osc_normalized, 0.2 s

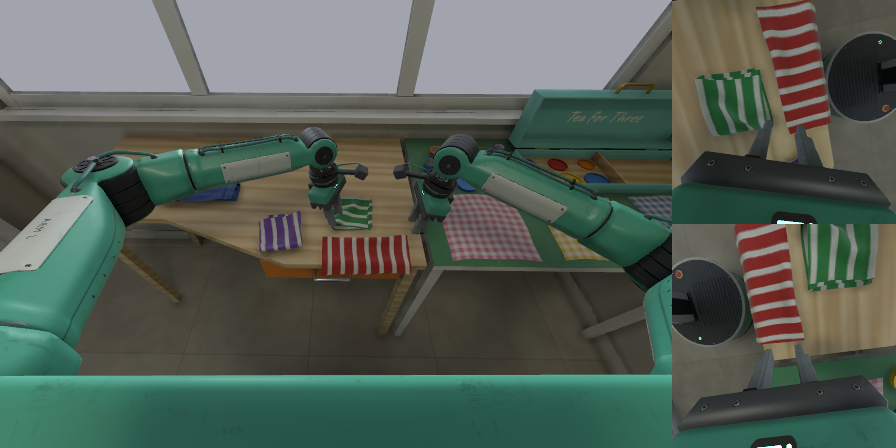R 553 -203 851, -4 17 -99, 100 0 -4, 32. L 594 1 835, -10 -19 -98, -92 40 1, 34. Base. Head 0 52. Camera 131 -1 1395, 61 0 -79, 0 -100 0

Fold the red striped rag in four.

[-0.053, 0.001, -0.001, -0.001, -0.142, -0.001, 0.37, 0.002, -0.029, -0.003, -0.010, -0.016, -0.094, 0.38, 0.000, 0.000, 0.000, 0.000, 0.000]
